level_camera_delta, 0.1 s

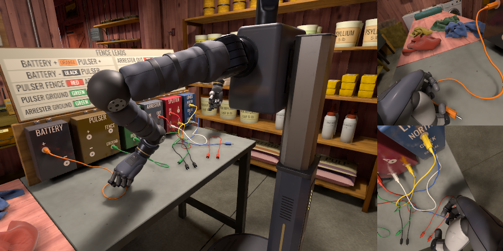R 112 277 1172, -33 48 -81, 4 87 50, 16, tips 17 25 106, 17 69 108, 7 43 74, -10 41 66, -22 39 59. L -254 443 681, -30 93 21, 58 0 82, 17, tips 17 -24 107, 17 -69 107, 6 -44 74, -10 -40 66, -21 -39 59. Base. Camera 471, -1 31 95, 100 2 0

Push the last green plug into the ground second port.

R500500500500500500501t500500500i500501500m500500500r500500499l500500500 L497500504503500505501t500500499i500500500m500500500r500500500l500500500 B500500500
